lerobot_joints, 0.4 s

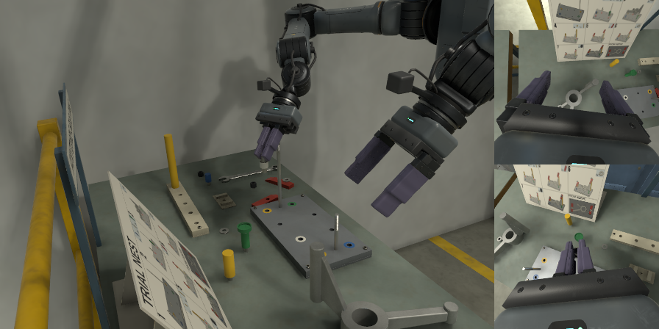R joints 89 55 -99 117 -38 -27 -70, 566 -144 221, 63 37 -69, 50 -87 0, 11. L joints 113 61 -109 119 -54 -18 -50, 571 246 306, 65 -17 -74, -26 -97 0, 94. Torso joints 493. Camera 919 677 587, -32 -86 -40, -92 38 -6
{"right_j1.pos": 88.7, "right_j2.pos": 54.8, "right_j3.pos": -99.0, "right_j4.pos": 117.5, "right_j5.pos": -37.8, "right_j6.pos": -26.7, "right_j7.pos": -70.4, "right_grip.pos": 12, "left_j1.pos": 112.8, "left_j2.pos": 60.8, "left_j3.pos": -108.7, "left_j4.pos": 119.1, "left_j5.pos": -54.3, "left_j6.pos": -18.2, "left_j7.pos": -50.5, "left_grip.pos": 100, "t1.pos": 493.1}

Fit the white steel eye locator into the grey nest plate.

{"right_j1.pos": 83.2, "right_j2.pos": 47.2, "right_j3.pos": -103.4, "right_j4.pos": 119.2, "right_j5.pos": -31.6, "right_j6.pos": -38.1, "right_j7.pos": -69.4, "right_grip.pos": 0, "left_j1.pos": 113.0, "left_j2.pos": 60.7, "left_j3.pos": -108.5, "left_j4.pos": 119.1, "left_j5.pos": -54.6, "left_j6.pos": -18.0, "left_j7.pos": -50.3, "left_grip.pos": 100, "t1.pos": 491.1}
